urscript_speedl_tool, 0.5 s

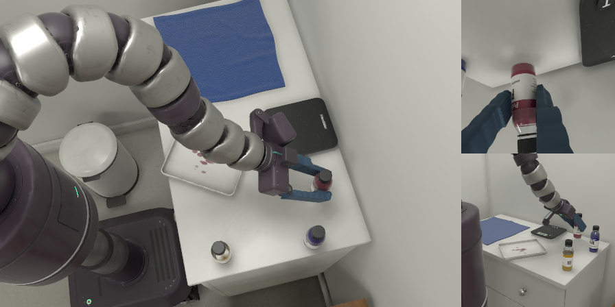R 149 957 309, 73 68 -1, 2 -1 100, 39. Camera 1041, -6 93 36, 100 7 0

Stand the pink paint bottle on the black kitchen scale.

speedl(in_tool([-0.012, 0.000, -0.012, 0.00, 0.00, 0.00]), a=5)
rq_move(190)
